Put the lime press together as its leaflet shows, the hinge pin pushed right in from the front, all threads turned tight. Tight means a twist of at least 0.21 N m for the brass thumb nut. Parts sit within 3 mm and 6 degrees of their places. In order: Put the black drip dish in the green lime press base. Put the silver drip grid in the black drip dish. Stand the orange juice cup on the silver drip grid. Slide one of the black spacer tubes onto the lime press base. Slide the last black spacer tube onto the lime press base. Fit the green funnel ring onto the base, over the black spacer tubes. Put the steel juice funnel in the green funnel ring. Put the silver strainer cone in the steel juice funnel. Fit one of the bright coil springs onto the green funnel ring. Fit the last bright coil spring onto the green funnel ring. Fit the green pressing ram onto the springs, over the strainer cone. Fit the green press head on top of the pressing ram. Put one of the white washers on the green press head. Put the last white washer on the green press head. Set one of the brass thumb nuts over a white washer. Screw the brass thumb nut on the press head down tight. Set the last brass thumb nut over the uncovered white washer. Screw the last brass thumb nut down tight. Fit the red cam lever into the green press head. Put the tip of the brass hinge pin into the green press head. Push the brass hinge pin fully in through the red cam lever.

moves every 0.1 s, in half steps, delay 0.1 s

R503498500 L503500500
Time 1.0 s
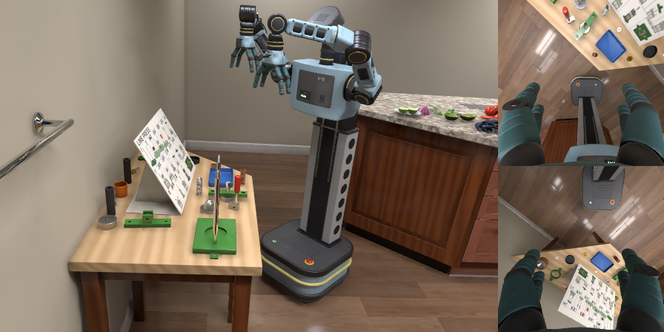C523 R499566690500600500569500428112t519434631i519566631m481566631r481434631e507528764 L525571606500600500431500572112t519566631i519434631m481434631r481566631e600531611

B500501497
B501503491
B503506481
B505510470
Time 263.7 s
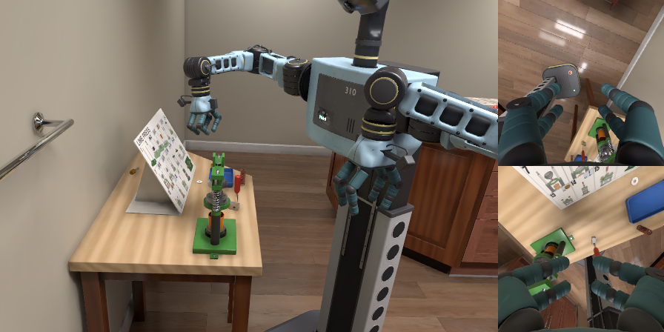C523 R470605558515599492547500588026t519479609i519521609m481521609r481479609e513549618 L560585417501600500407501464054t518535631i519465631m481464631r481535631e630550392

R480552576496584496500
R480552576496584496500
R481552574496586498500
R481552574496586498500e543494512
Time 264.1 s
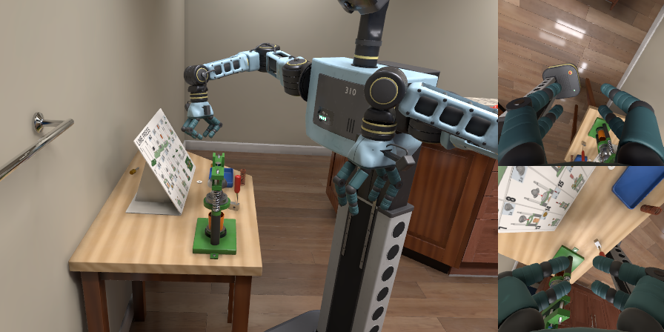C523 R467614569512598483581500558026t519479609i519521609m481521609r481479609e521547621 L560585417501600500407501464054t518535631i519465631m481464631r481535631e630550392

R483552576496584498500e538496509
R483552576496584498500e535502508
R483552576496584498500
R481552574496584501500
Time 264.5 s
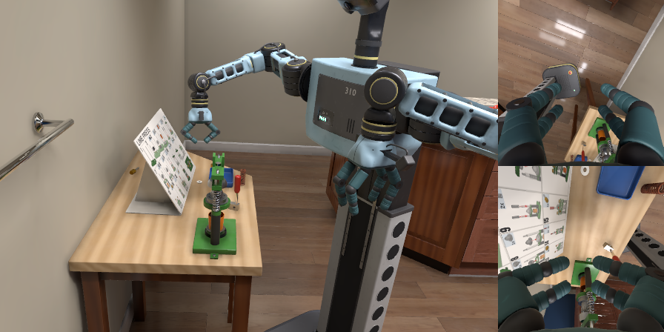C523 R463622581505597477599499516026t519479609i519521609m481521609r481479609e527546623 L560585417501600500407501464054t518535631i519465631m481464631r481535631e629550392

R483552573496584501500
R483554573494586503500
R484554572494586503500
R483556570496586504500e513502502
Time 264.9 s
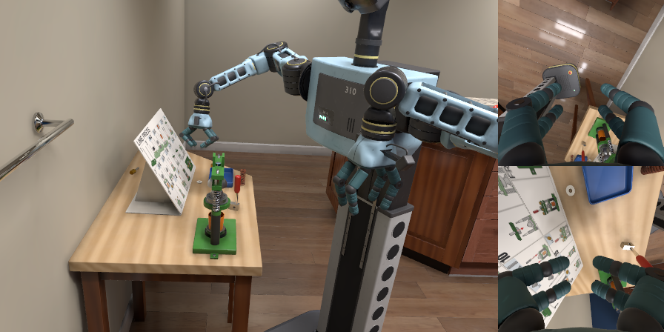C523 R460630592493596474596499471026t519479609i519521609m481521609r481479609e530545624 L560585417501600500407501464054t518535631i519465631m481464631r481535631e630549392

R483560567496584504500
R485562563497584506500
R486566559497584506500
R487570553498584507500
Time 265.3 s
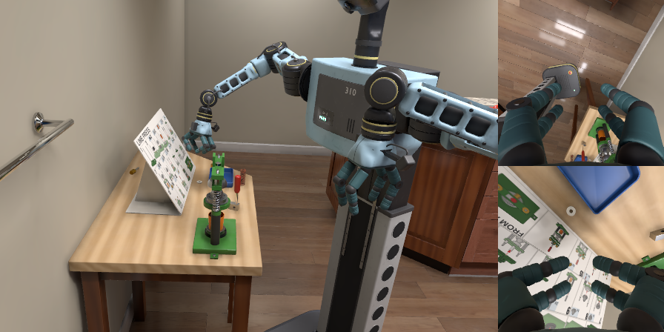C523 R457640603480595477573499431026t519479609i519521609m481521609r481479609e531546624 L560585417501600500407501464054t518535631i519465631m481464631r481535631e629550392

R490574548498584507500e468506494
R491578541498586507500e456510491
R495582530500580506500
R496588517500568506500
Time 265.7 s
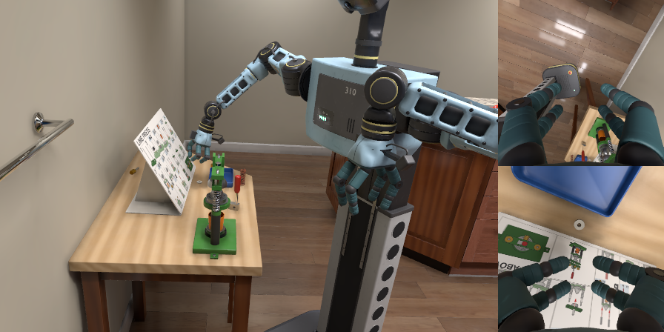C523 R454652611470594488535499406026t519479609i519521609m481521609r481479609e527546623 L560585417501600500407501464054t518535631i519465631m481464631r481535631e629550392

R500590508501550504500
R501584501500530503500
R501572499
R503546497
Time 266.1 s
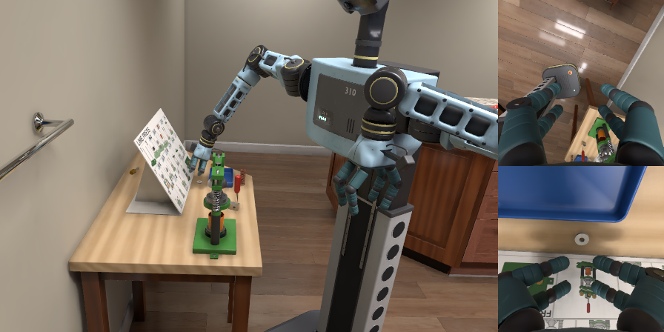C523 R454666612466594497508499400026t519479609i519521609m481521609r481479609e516550620 L560585417501600500407501464054t518535631i519465631m481464631r481535631e629550392

hold
hold
hold
hold
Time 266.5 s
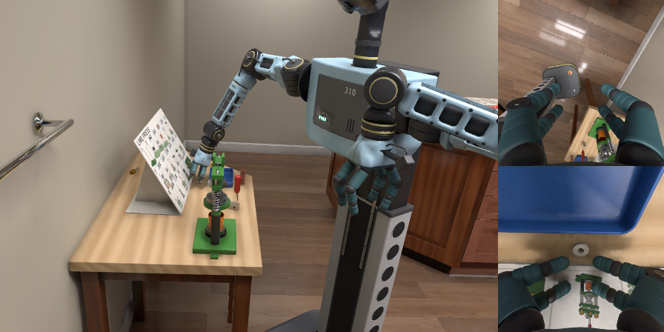C523 R454670612466594497507499400026t519479609i519521609m481521609r481479609e512553618 L560585417501600500407501464054t518535631i519465631m481464631r481535631e629550392

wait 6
R501500501
R500504500
R500510500501500501500
R499512499
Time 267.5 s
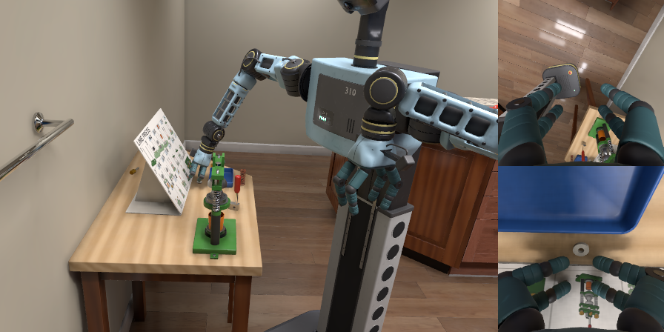C523 R454670612466594497507500400026t519479609i519521609m481521609r481479609e512553618 L560585417501600500407501464054t518535631i519465631m481464631r481535631e629550392

R499514499
R499514499
R499516499r500499501
R500516500r500499502
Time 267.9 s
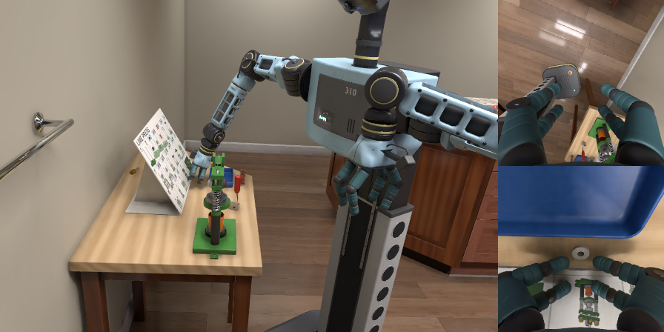C523 R453672612465594498507500400026t519479609i519521609m481521609r481480608e510554617 L560585417501600500407501464054t518535631i519465631m481464631r481535631e629550392

R501514499
R501510499
R501498501
Rr500498502
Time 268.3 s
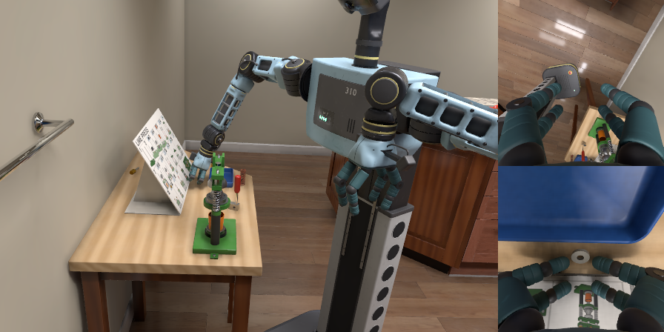C523 R453674612465594498507500400025t519479608i519521608m481521609r481480608e509555616 L560585416501600500407501464054t518535631i519465631m481464631r481535631e629550392

Rt500499501
hold
hold
hold
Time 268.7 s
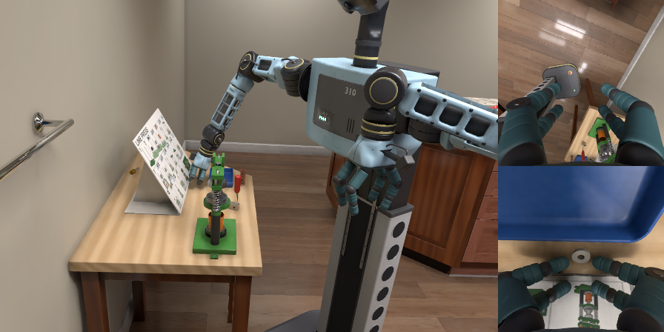C523 R453674612465594498507500400026t519479609i519521609m481521609r481479610e509555617 L560585417501600500407501464054t518535631i519465631m481464631r481535631e629550392

R501500499t500505500i500495500m500495500r500505500
hold
Rt500505500i500495500m500495500r500506499
Rt500505500i500495500m500495500r500506499
Rt500505500i500495500m500495500r500505499
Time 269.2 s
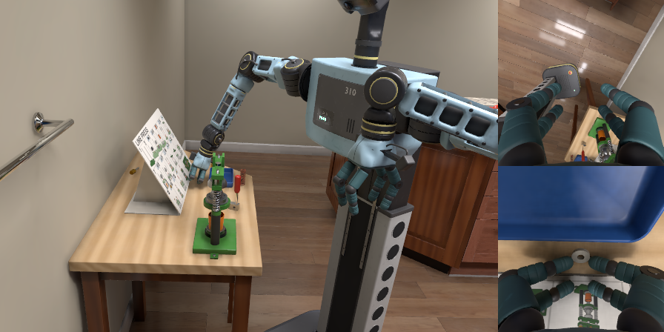C523 R453674612465594498507500400016t519484609i519516609m481516609r481484609e509555616 L560585417501600500407501464054t518535631i519465631m481464631r481535631e629550392

Rt500505500i500495500m500495500r500505500
Rt500499500i500501500m500495500r500505500
Ri500501500m500495501r500505501
Rm500495500r500505500
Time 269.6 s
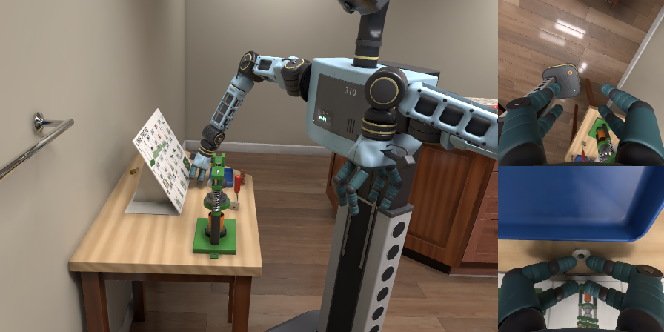C523 R453673612465594498507500400011t519487609i519514609m481510609r481490609e509555617 L560585417501600500407501464054t518535631i519465631m481464631r481535631e629550392

Rm500495500r500505500
Rt500502499i500498499m500499499r500501499
Ri500497499r500501498
Rm500499498
R501498501
R501496501
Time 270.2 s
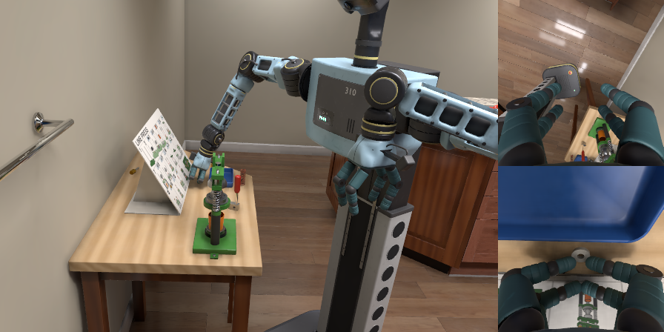C523 R453674612465594498507500400010t519487608i519513609m481507608r481493608e509555616 L560585417501600500407501464054t518535631i519465631m481464631r481535631e629550392

hold
R501494501
R501492499t500501500
R501490499t500501501i500499501m500498501r500502501
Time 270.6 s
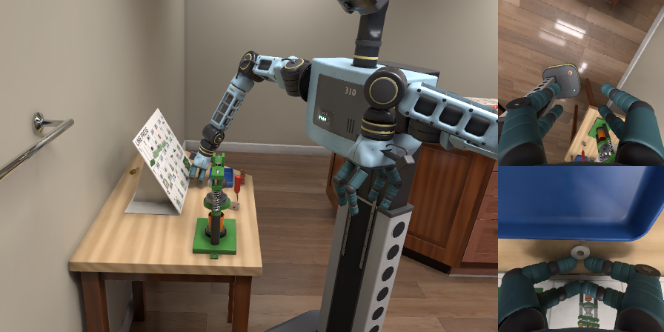C523 R453673612465594498507500400008t519488608i519511608m481507608r481493608e509555617 L560585417501600500407501464054t518535631i519465631m481464631r481535631e629550392

Rt500504501i500496501m500497501r500503501
Rt500504501
Rt500505500i500495500
Ri500497500m500499499r500502499
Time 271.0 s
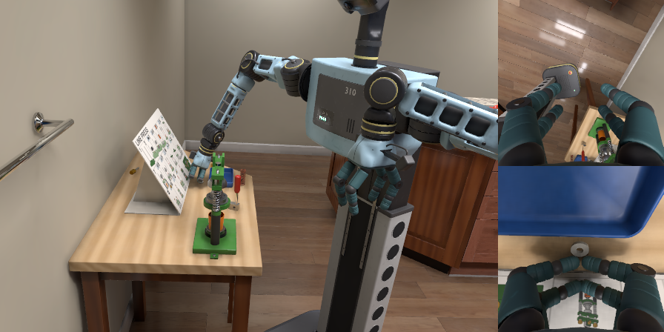C523 R453672612465594498507500400000t519492609i519508609m481507610r481494610e510554617 L560585417501600500407501464054t518535631i519465631m481464631r481535631e629550392

Rt500501499i500498499m500496497r500504497
hold
Rt500497499i500502499m500500498r500499498
Rt500491500i500509500m500509499r500491499
Rt500487500i500514500m500514499r500486499
Rm500513500r500487500
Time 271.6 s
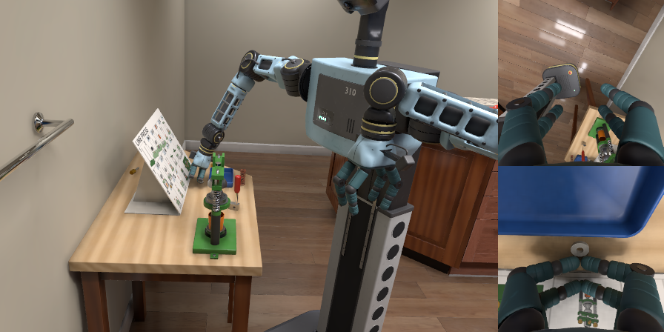C523 R453672612465594498507500400004t519489609i519509609m481508609r481492609e510554617 L560585417501600500407501464054t518535631i519465631m481464631r481535631e629550392

Ri500507500r500492500
hold
hold
hold
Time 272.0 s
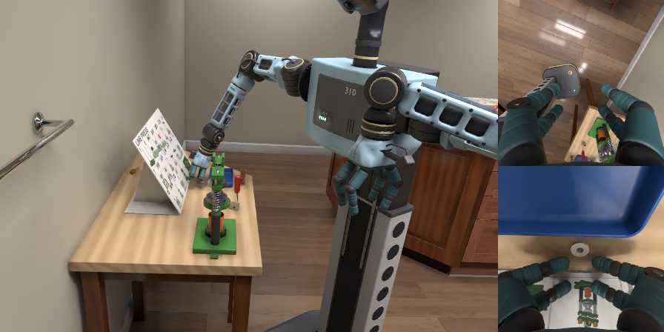C523 R453672612465594498507500400026t519479609i519521609m481521609r481479609e510554617 L560585417501600500407501464054t518535631i519465631m481464631r481535631e629550392

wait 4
R503490500
R503484500
R503484500
hold
R501494499
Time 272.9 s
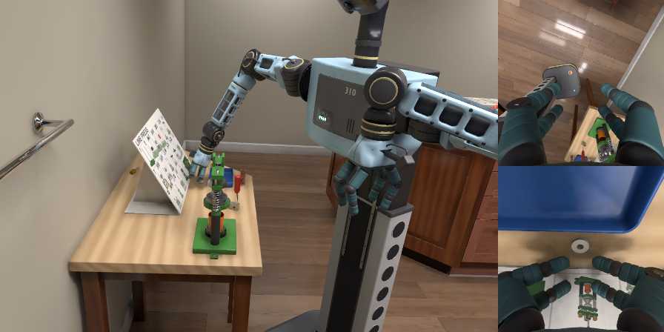C523 R453670612465594498507500400026t519479609i519521609m481521609r481479609e511553618 L560585417501600500407501464054t518535631i519465631m481464631r481535631e629550392

hold
hold
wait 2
R504502502
R507506502
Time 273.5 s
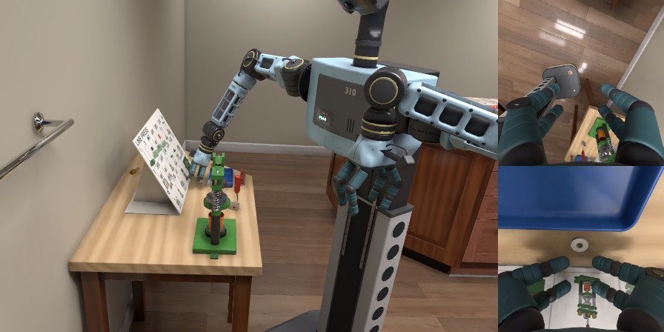C523 R453670612465594498507500400026t519479609i519521609m481521609r481479609e512553618 L560585417501600500407501464054t518535631i519465631m481464631r481535631e629550392

R510510502
R511512500
R510514502
R506514500
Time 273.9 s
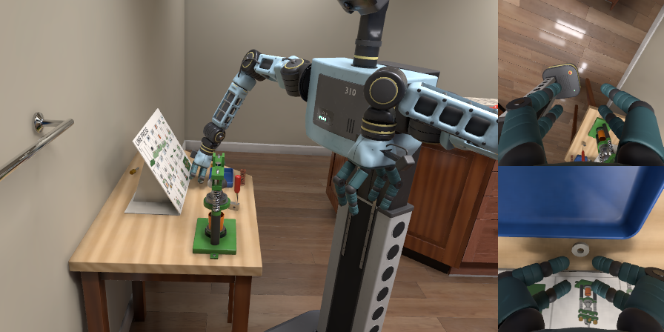C523 R454672612465594498507500400026t519479609i519521609m481521609r481479609e511553618 L560585417501600500407501464054t518535631i519465631m481464631r481535631e629550392

R504514499
R503514500
hold
R503498500
